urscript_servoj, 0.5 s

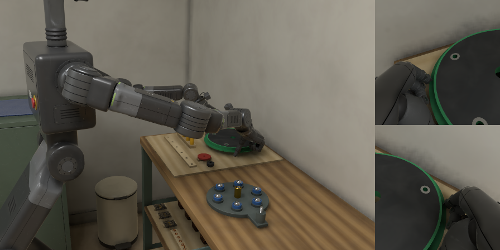R joints 71 28 -85 56 -111 37 -137, 672 -163 24, 2 32 -95, 100 -5 0, 69, tips 9 -11 123, 10 103 124, 6 44 73, -10 40 65, -22 39 58. L joints 56 8 -45 51 36 -52 37, 674 55 24, 1 -34 -94, -100 -3 0, 69, tips 9 11 123, 10 -102 124, 6 -44 72, -10 -40 64, -21 -39 58. Torso joints 355. Base. Camera -253 -1316 668, 46 82 -35, 88 -48 3
servoj([1.2401, 0.4859, -1.4879, 0.9770, -1.9441, 0.6396, -2.3869]) # right
rq_move(71) # right
set_thumb([0.009, -0.011, 0.123]) # right
set_index([0.010, 0.103, 0.124]) # right
set_middle([0.006, 0.044, 0.073]) # right
set_ring([-0.010, 0.040, 0.065]) # right
set_little([-0.022, 0.039, 0.058]) # right
servoj([0.9764, 0.1470, -0.7852, 0.8887, 0.6311, -0.9081, 0.6388]) # left
rq_move(71) # left
set_thumb([0.009, 0.011, 0.123]) # left
set_index([0.010, -0.102, 0.124]) # left
set_middle([0.006, -0.044, 0.072]) # left
set_ring([-0.010, -0.040, 0.064]) # left
set_little([-0.021, -0.039, 0.058]) # left
set_torso([0.355])
set_base([0.000, 0.000, 0.0000])

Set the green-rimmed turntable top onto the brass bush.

servoj([1.2776, 0.5072, -1.4853, 1.0475, -1.9479, 0.6837, -2.3554]) # right
rq_move(80) # right
set_thumb([0.015, -0.009, 0.124]) # right
set_index([0.015, 0.100, 0.126]) # right
set_ring([-0.010, 0.040, 0.066]) # right
set_little([-0.021, 0.039, 0.059]) # right
servoj([0.9922, 0.1544, -0.7810, 0.9585, 0.6363, -0.9732, 0.6593]) # left
rq_move(111) # left
set_thumb([0.015, 0.008, 0.124]) # left
set_index([0.015, -0.099, 0.126]) # left
set_middle([0.006, -0.044, 0.073]) # left
set_base([0.000, 0.000, 0.0002])
